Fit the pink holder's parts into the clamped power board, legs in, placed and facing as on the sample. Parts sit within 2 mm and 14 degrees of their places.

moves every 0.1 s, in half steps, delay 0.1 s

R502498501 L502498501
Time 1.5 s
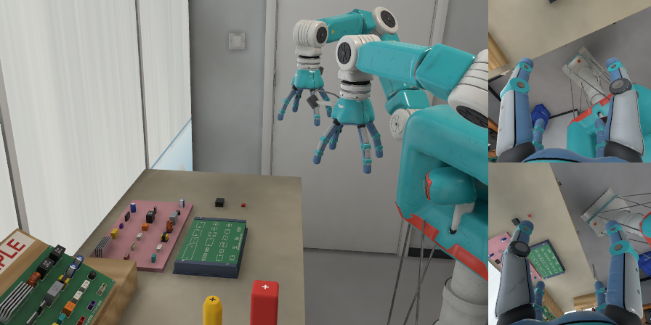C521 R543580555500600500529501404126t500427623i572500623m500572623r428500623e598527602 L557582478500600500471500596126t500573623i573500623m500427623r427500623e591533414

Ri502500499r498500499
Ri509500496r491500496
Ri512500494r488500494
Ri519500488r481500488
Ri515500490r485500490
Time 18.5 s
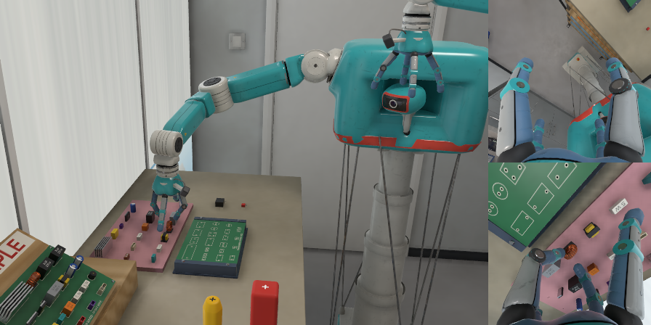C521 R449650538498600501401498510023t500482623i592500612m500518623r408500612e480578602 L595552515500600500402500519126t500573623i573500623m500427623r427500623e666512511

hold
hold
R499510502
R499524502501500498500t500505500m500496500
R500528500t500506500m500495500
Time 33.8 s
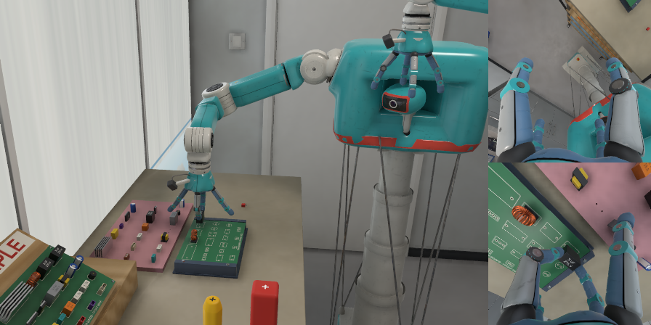C521 R471648540500600501510499599027t500479623i586500617m500520623r413500616e482584611 L595552515500600500402500519126t500573623i573500623m500427623r427500623e666512511

hold
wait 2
R499500502
R499504502502500501500
R499504502
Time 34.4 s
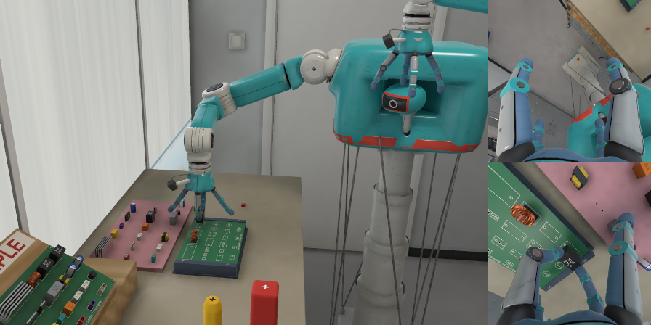C521 R471648540500600501510499599027t500479623i586500617m500520623r413500616e482584611 L595552515500600500402500519126t500573623i573500623m500427623r427500623e666512511

R500502500
R502504501
R501506503
hold
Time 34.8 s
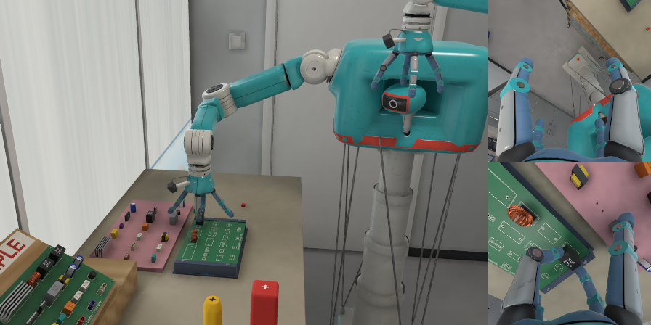C521 R471650540499600502510498599027t500479623i586500617m500520623r413500616e482585610 L595552515500600500402500519126t500573623i573500623m500427623r427500623e666512511

hold
hold
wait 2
R500500500t500502499i502500498m500498499r498500499
R500504500t500501500i501500500m500499500r499500500
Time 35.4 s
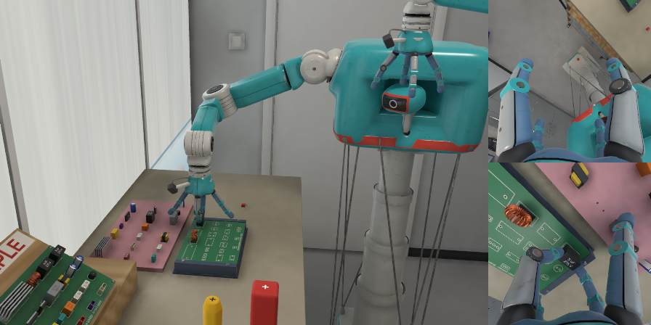C521 R471651540499600502510498599027t500479623i586500617m500520623r413500616e482585610 L595552515500600500402500519126t500573623i573500623m500427623r427500623e666512511

Rt500498500m500501500
Rt500497500i501500499m500503500
Rt500497500
Ri499500501
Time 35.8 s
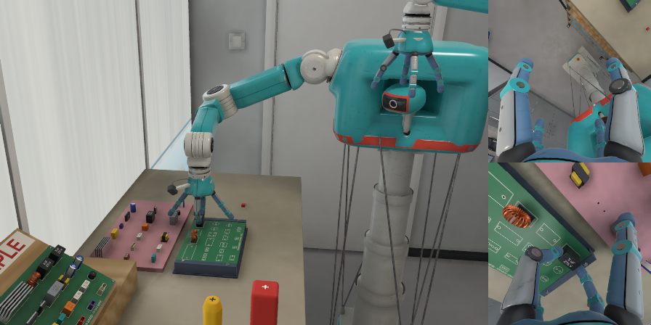C521 R471651540500600502510498599031t500477623i586500617m500522623r414500617e483586610 L595552515500600500402500519126t500573623i573500623m500427623r427500623e666512511

Ri505500497m500502500r495500496
Ri507500494r495500497
R500494500i508500494r491500493
R500484500500502500500r493500494
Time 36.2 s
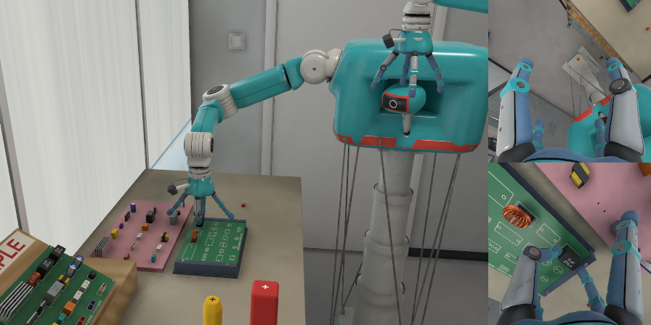C521 R471651540499600502510498599035t500476623i589500615m500524623r412500616e483586610 L595552515500600500402500519126t500573623i573500623m500427623r427500623e666512511

R497472503500508500500t500504500i506500494m500495500r494500494
R477466511499530502500t500510500
R456468519501556503500t500505500m500494500
R439474526501580503500t500505500m500494500r498500499
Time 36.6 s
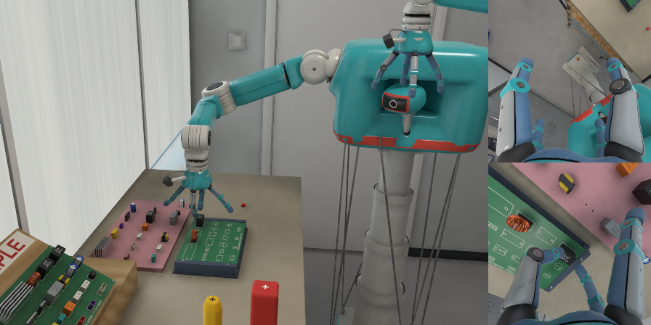C521 R468646541499600502526499597026t500482623i593500612m500521623r405500609e482583611 L595552515500600500402500519126t500573623i573500623m500427623r427500623e666512511

R427480528501594504500t500503500m500494500e500500506
R422484531503602505500t500505498i503500498m500495497r501500501e502504501
R422488531503604503500t500502500i504500497m500497500r501500501e501504492
R425492529503598503500m500499500e499502483
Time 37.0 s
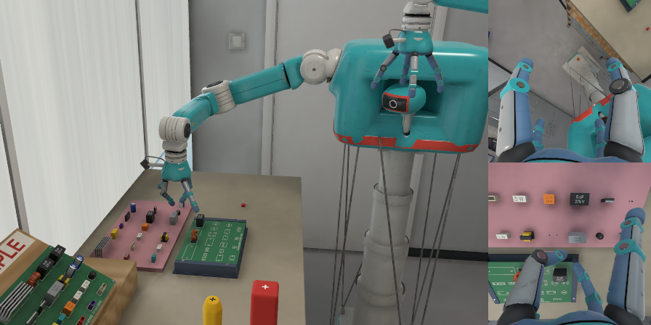C521 R454642547498600503577499564016t500485623i593500612m500515623r403500608e481582612 L595552515500600500402500519126t500573623i573500623m500427623r427500623e666512511

R432498526503588503500e499504477
R444506521503572503500
R459512516504554501500
R480508508502528501500
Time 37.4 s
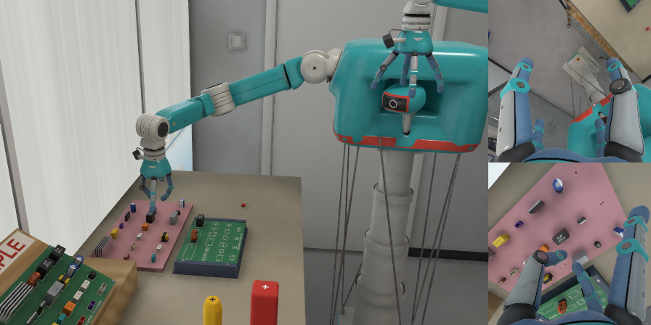C521 R438643553500600507600500498015t500486623i595500610m500514623r404500608e481583608 L595552515500600500402500519126t500573623i573500623m500427623r427500623e666512511

R494502504
R499498502
hold
B501500500
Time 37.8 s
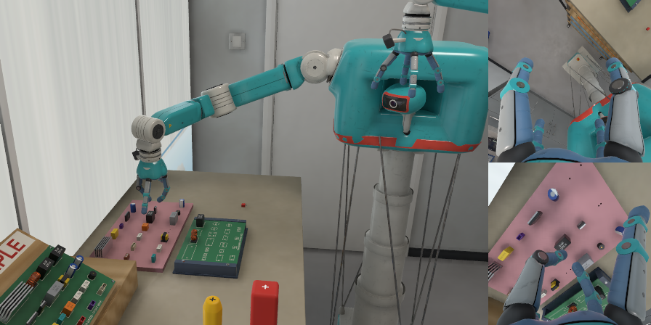C521 R437644553500600507600500490015t500486623i595500610m500514623r404500609e482583606 L595552515500600500402500519126t500573623i573500623m500427623r427500623e666512511

B509500500
B522500500
R499500496502502501500 B536500500
B547500500
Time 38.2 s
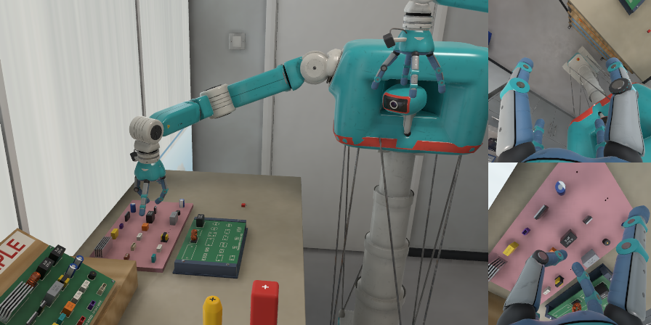C521 R435644547500600507600501490015t500486623i595500610m500514623r404500609e481583601 L594552509500600499402500519126t500573623i573500623m500427623r427500623e665512506

B554500500
B555500499
B551500499
B543500499
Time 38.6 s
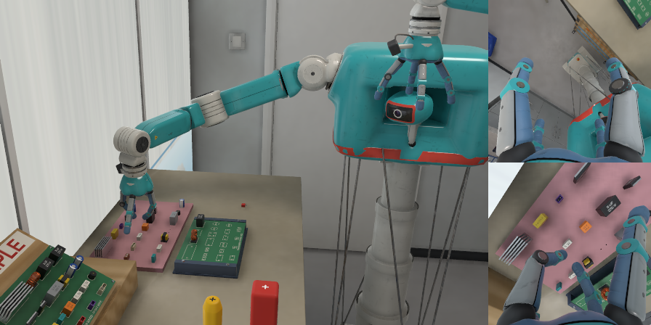C521 R431644524500600508599501490015t500486623i595500610m500514623r404500609e477583579 L589552485500600500402500519126t500573623i573500623m500427623r427500623e661512484

B529500499
B515500500
hold
hold
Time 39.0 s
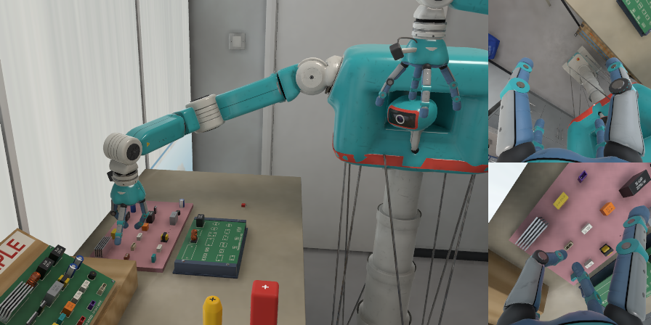C521 R429644514500600508599501490015t500486623i595500610m500514623r404500609e474583567 L587552475500600500402500520126t500573623i573500623m500427623r427500623e659512472

hold
hold
hold
hold
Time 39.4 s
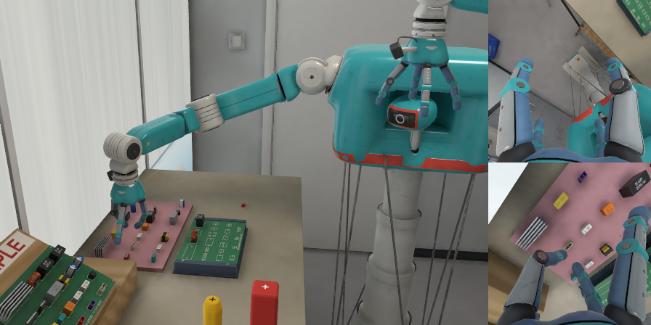C521 R429644514500600508599501490015t500486623i595500610m500514623r404500609e474583567 L587552475500600500402500520126t500573623i573500623m500427623r427500623e658512471

B500500500
hold
hold
hold
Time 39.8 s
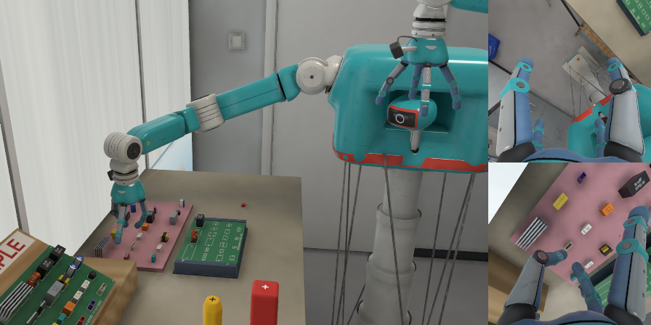C521 R429644514500600508599501489015t500486623i595500610m500514623r404500609e474583567 L587552475500600500402500520126t500573623i573500623m500427623r427500623e658512471

hold
R502536501
R501572498499498497500
R501566498
